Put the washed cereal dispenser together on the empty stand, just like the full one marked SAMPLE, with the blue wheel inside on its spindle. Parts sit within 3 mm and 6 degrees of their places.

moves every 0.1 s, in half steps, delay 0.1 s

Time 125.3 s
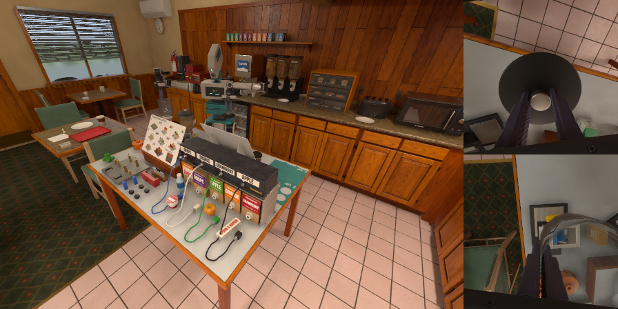C532 R328636712501600492565493424004e325606782 L490659696496598480598500479031e567601717

R485524495
hold
hold
hold
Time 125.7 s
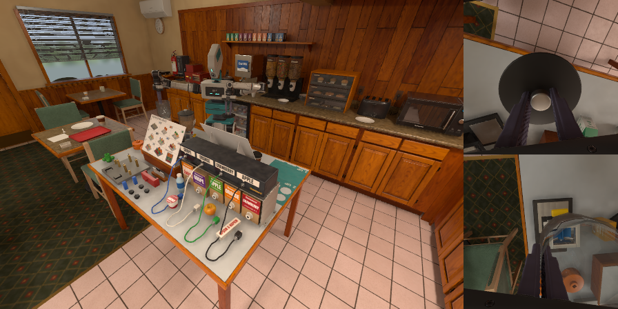C532 R325640711500600491565493424004e324608784 L490659696496598480598500479031e567601717

R502504499
R504510500497502499500
R503512501
R500510500
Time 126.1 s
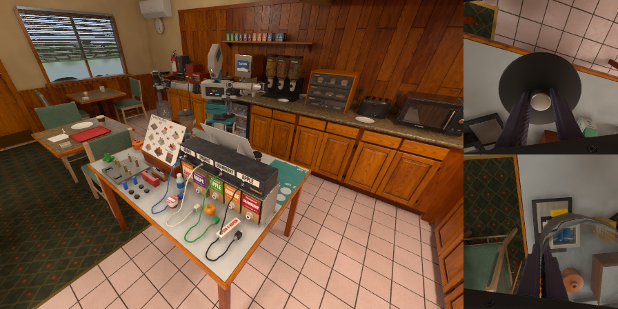C532 R326642711500600490564493423004e324608784 L490659696496598480598500479031e567601717

R501506497
R501502493
R501500487504500500500
R500498485508500499500
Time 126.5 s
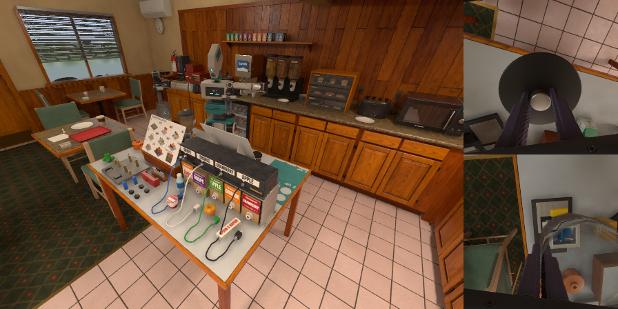C532 R326643710500600491564493423004e324609784 L490659696496598480598500479031e567601717

R500500485511500500500
R502504488508500499500
R501508493504500500500
R501510497
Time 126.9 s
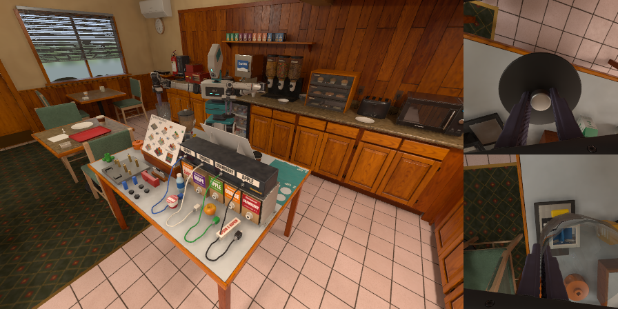C532 R326644707500600500564500423004e326607777 L490659696496598480598500479031e567601717

R500508500
R500504500499500498500
hold
R502502499
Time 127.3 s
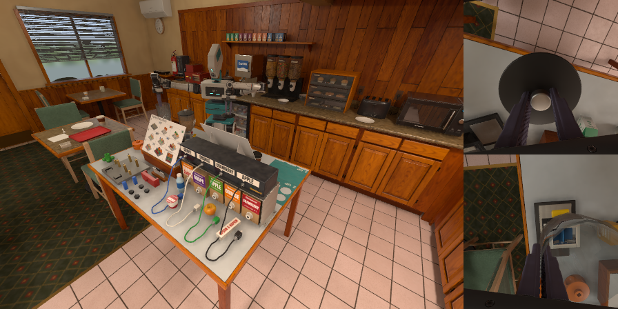C532 R326645707500600500564500423004e326607776 L490659696496598480598500479031e567601717

hold
R500500500
R500500500500500500518
hold
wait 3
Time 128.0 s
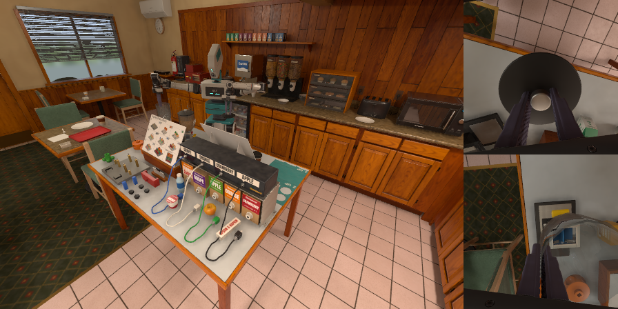C532 R326645707500600500564500423004e326607776 L490659696496598480598500479031e567601717

hold
hold
hold
R500476500e506480498 L500480496
R503452501e510464493 L498458490
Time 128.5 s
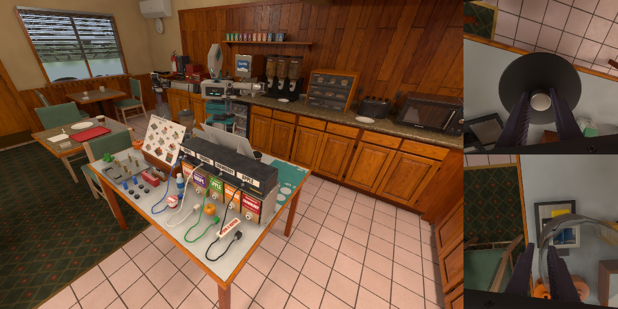C532 R326644707500600500564500423022e326607776 L490659696496598480598500479031e567601717

R517434504500494500500e515456494 L497448488
R532434508500488500500e516448502 L497448488
R558454514500476500500e513452514 L496446486
R582482519500466500500e508462523 L499446487
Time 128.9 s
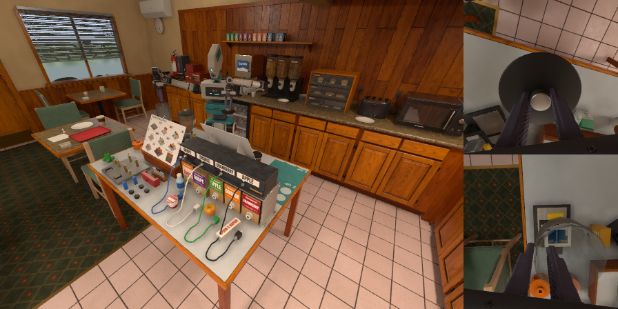C532 R331631708500600499569500428022e329598776 L489648693496598480598500479031e565598717

R592498522500464500500e508468523 L498446486
R593500524502464499500e506476515 L496448486500498500500
R593498524502464499500e506486504 L497452488
R594498523501464497500e506490498 L498458490
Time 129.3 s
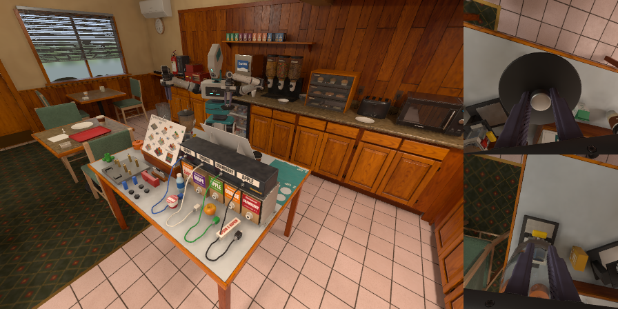C532 R350630713499600500586501449022e331591780 L489636690496598480598500480031e562593717

R592500522501464497500e508490492 L499474494
R587500520499466498500e511486489
R572500517499472498500
R554498514501478497500
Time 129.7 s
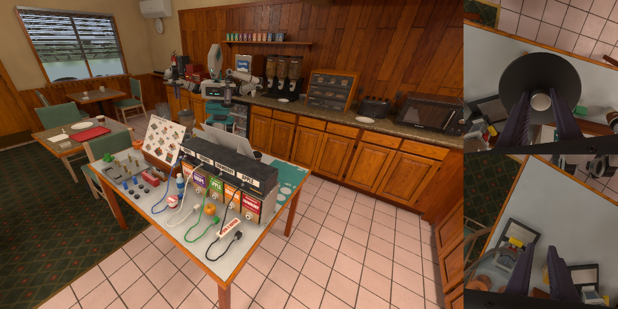C532 R369630718499600499596501472022e333588779 L489632689496598480598500480031e561591717

R529500507501488497500
hold
hold
hold
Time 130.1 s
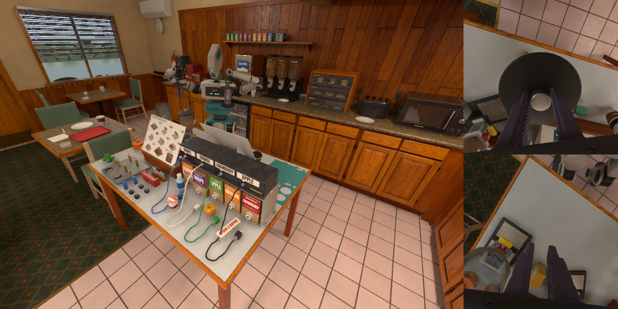C532 R375630720500600500598500480022e334586778 L488632689496598480598500480031e561591717

R500500500500500500500 B500500498
B500500492
B501500483
B501500474
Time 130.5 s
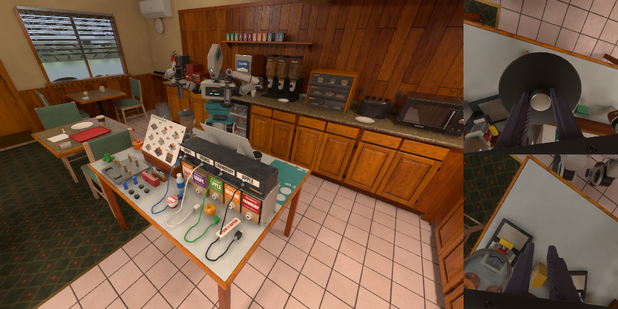C532 R374630721500600500598500478022e333586779 L487632688495598480598500478031e560591716

L497500499 B501500465
R498500501 B501500457
B502500450
R498500501 L498500501 B502500443
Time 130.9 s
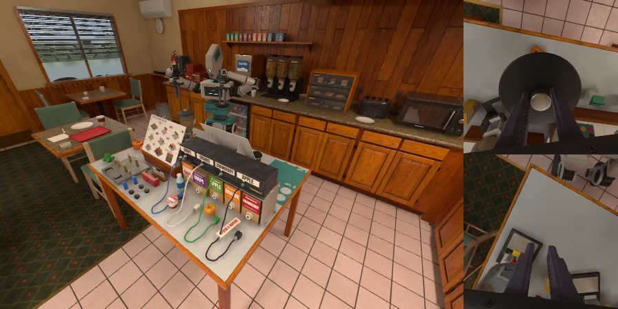C532 R365630731500600500594500467022e332587791 L474632686493598481594500467031e551591706

B502500436
L498498501 B502500431
B502500427
B502500424
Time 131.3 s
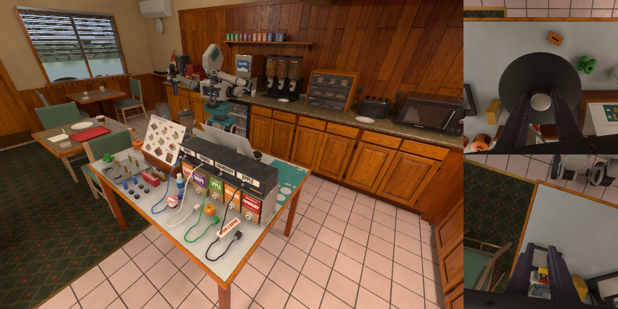C532 R353630750500600500586500449022e333587815 L451632684490598483586500449031e531591690

R501500502 B503499421
B503499420
B502500419
B502500419
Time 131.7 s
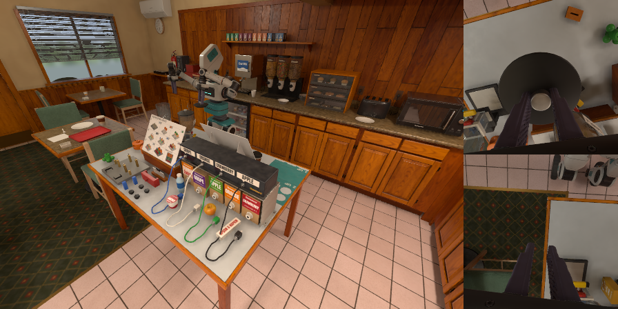C532 R345630777500600500571500430022e340587844 L423632689486598486571500430031e503591675

B503500421
B503500424
B502500427
B502500431
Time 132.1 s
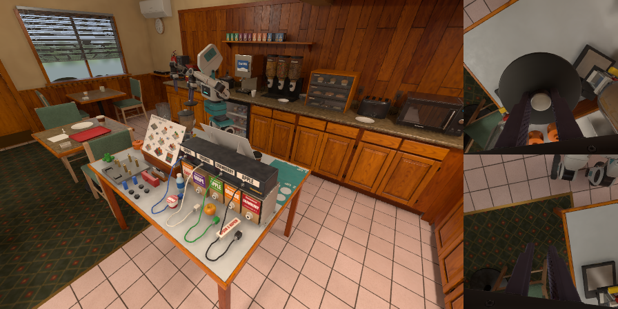C532 R343630804500600500553500415022e355587871 L398632700483598489553500415031e472591667

B502500437
B502500443
R499500498 B501500450
L502500499 B501500458
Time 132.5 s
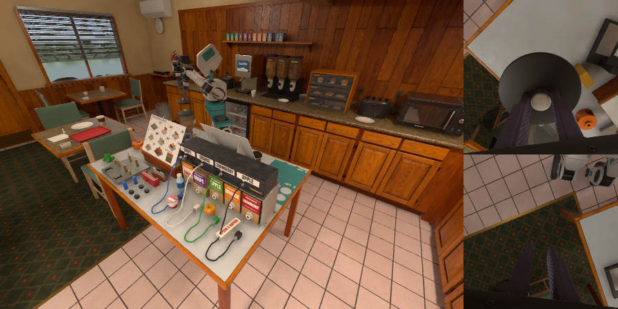C532 R346630825500600500536500407022e371587889 L381632713481598493536500407031e446591667

B501500466
B501500474
R499500498 B501500483
R499500498 L502500499 B500500492
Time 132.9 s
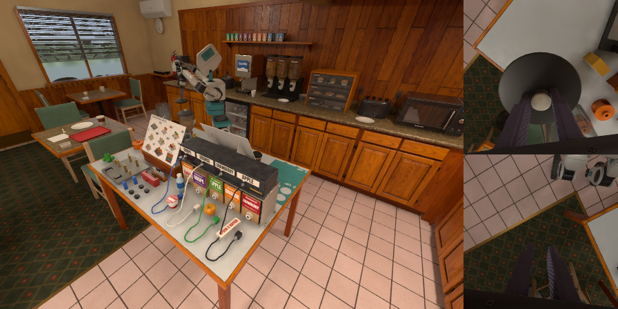C532 R349630835500600500527500404022e381587898 L373632720480598494527500404031e432591669

hold
hold
hold
hold
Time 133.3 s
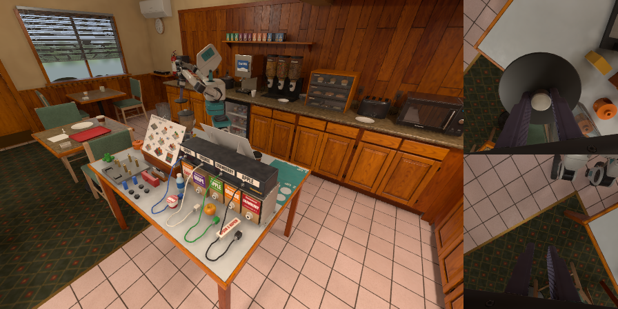C532 R349630836500600500526500403022e382587899 L373632721480598495526500403031e431591669

L491478495
L481458486
L457464470
L434480456499500503500
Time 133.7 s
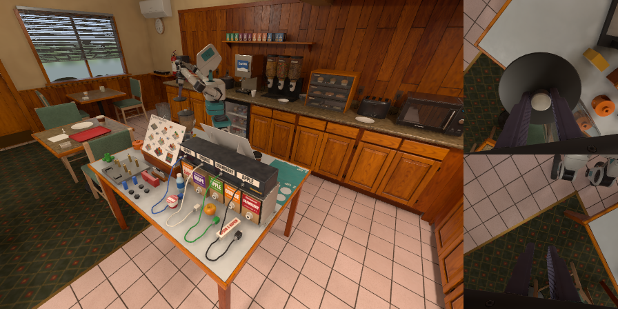C532 R349630836500600500526500403022e382587899 L370626719480598495526500403031e430589670

L422490449
L418494446e476500515
L417494444497502503500e475498517
L418492446498502505500e469498520
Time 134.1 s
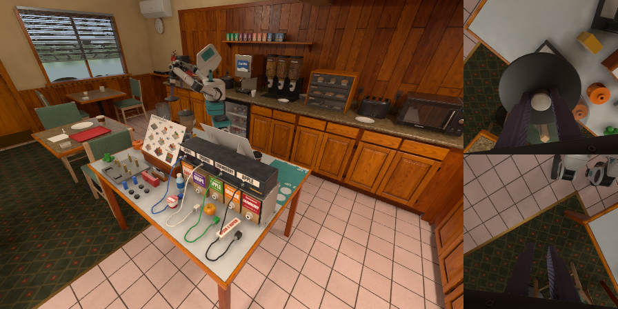C532 R349630836500600500526500403022e382587899 L353624707480598495526500403031e424590673

L419494447e464500524
L425500451e466498527
L448516465497500503500e478508514
L473528483
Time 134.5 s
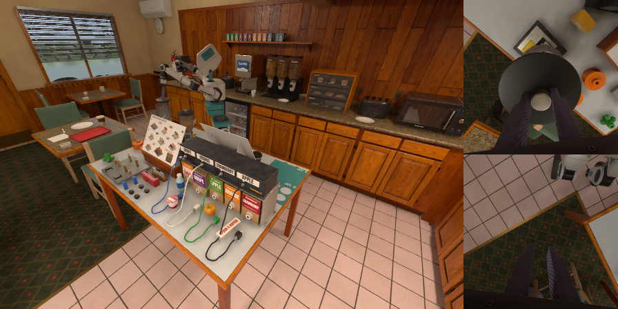C532 R349630836500600500526500403022e382586899 L337624696479598495525501403031e417589678

L491522493
hold
hold
hold
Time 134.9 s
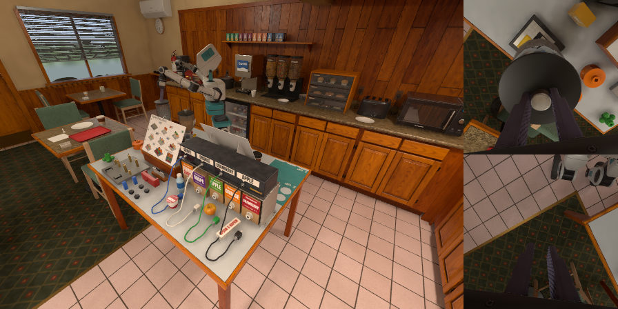C532 R349630836500600500526500403022e382586899 L335628695478597494525500403031e416592678

hold
L498506501
L499514503
L499518503
L500514500
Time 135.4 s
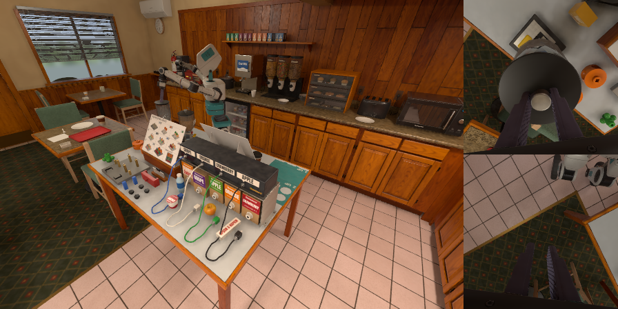C532 R349630836500600500526500403022e382586899 L335630695478597494525500403031e416592677

L502508499
L502504499501500497500
L500506500
L500508500501500497500
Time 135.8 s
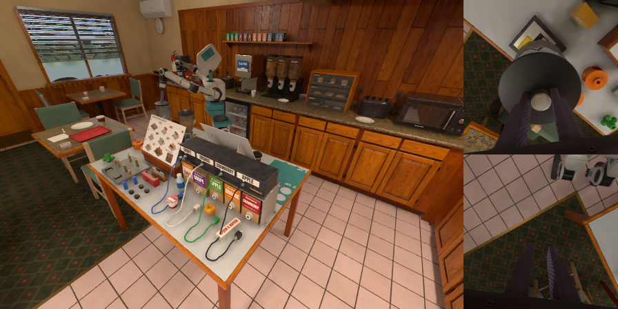C532 R349630836500600500526500403022e382586899 L335632695479598495525500403031e416593677

L500510500
L500510500499500498500
L500508500499500498500
hold
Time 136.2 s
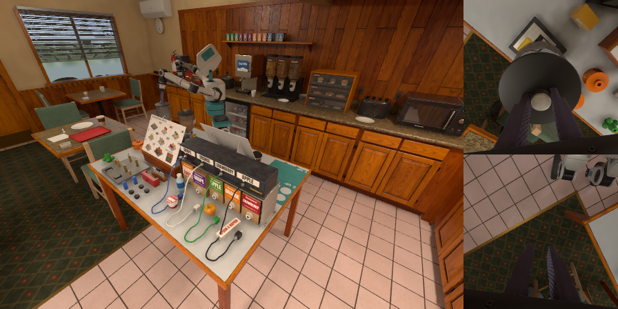C532 R349630836500600500526500403022e382586899 L335634695480598495525500403031e415594677

hold
L500502500
L498500501500500500524
hold
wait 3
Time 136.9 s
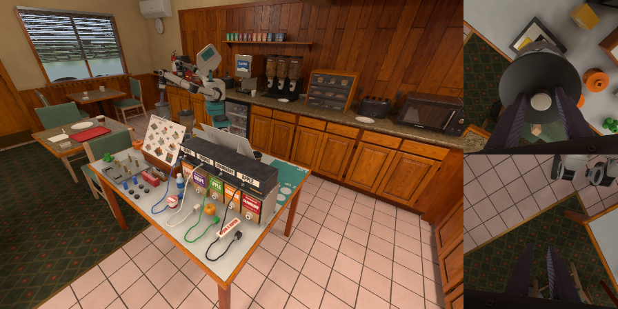C532 R349630836500600500526500403022e382587899 L334634695480598495525500403055e415594677

hold
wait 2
L500474500
L503450503500500500505
L517444519500492500500
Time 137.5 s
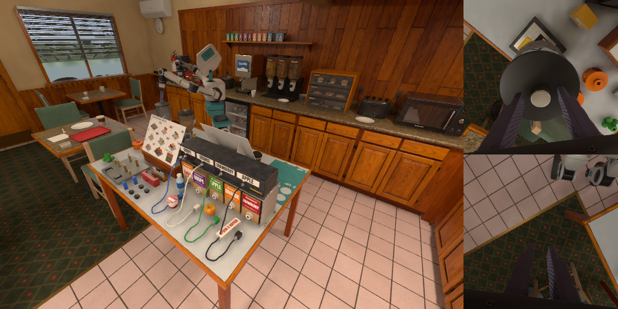C532 R349630836500600500526500403022e382586899 L334630695480598495525500403055e414593678

L533456536500482500514
L549474555499474503500e522474500
L561492567499470503509e532466497
L565504572501466502500e528468499
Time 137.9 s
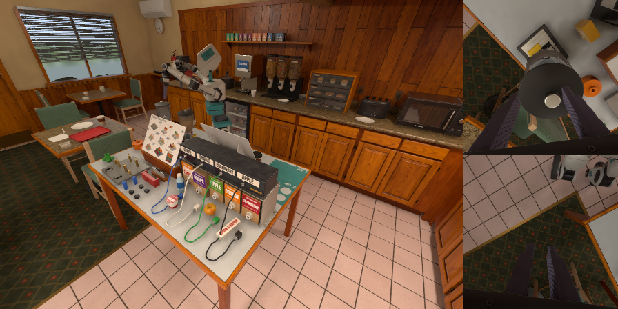C532 R349630836500600500526500403022e382587899 L343622705480597491539500408077e417588679

L568512573500466500508e519476503
L565518570500466500500
L561518567500468500504
L550516557500474500500
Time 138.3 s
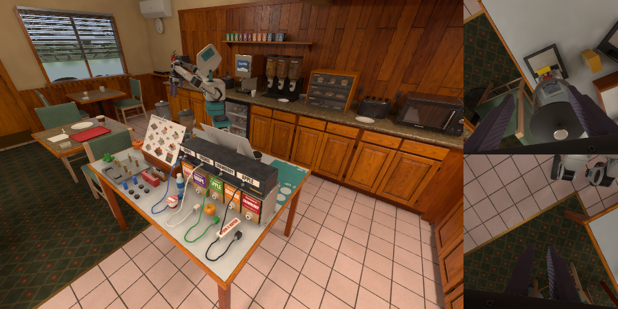C532 R349630836500600500526500403022e382587899 L357625720481597485561500421090e421582680

L538514543502482499500
L521508524502490499500
hold
hold
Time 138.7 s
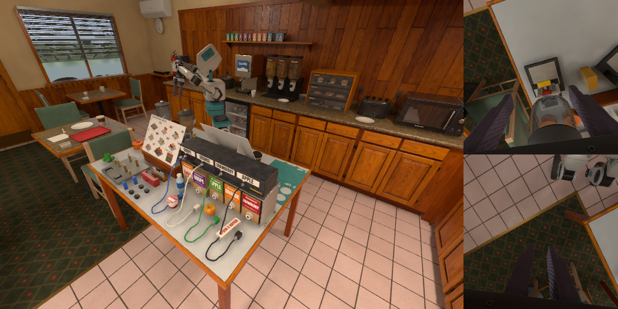C532 R349630836500600500526500403022e382587899 L364627728482597483570500429090e421580682

hold
hold
hold
hold
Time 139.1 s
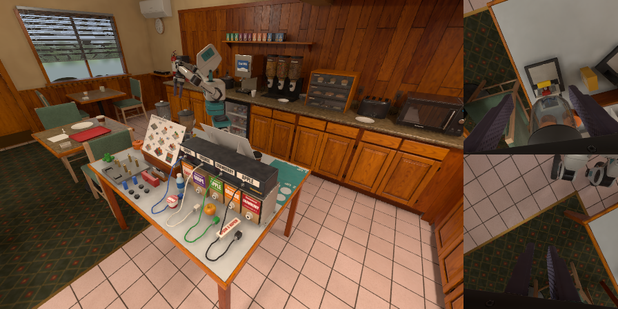C532 R349630836500600500526500403022e382587899 L364627728483597483570500429090e421580682

hold
hold
hold
hold
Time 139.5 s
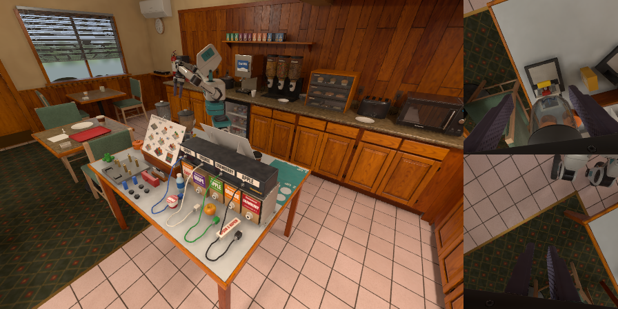C532 R349630836500600500526500403022e382587899 L364627728483597483570500429090e421580682

hold
hold
hold
hold
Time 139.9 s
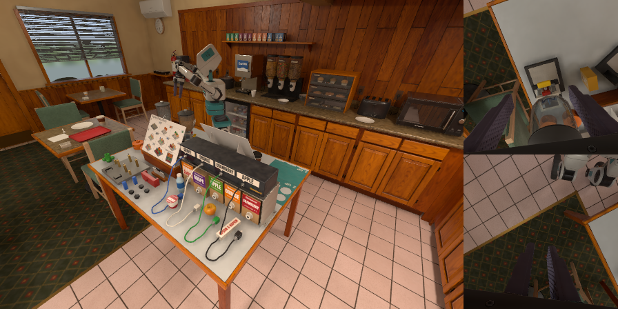C532 R349630836500600500526500403022e382587899 L364627728483597483570500429090e421580682

done
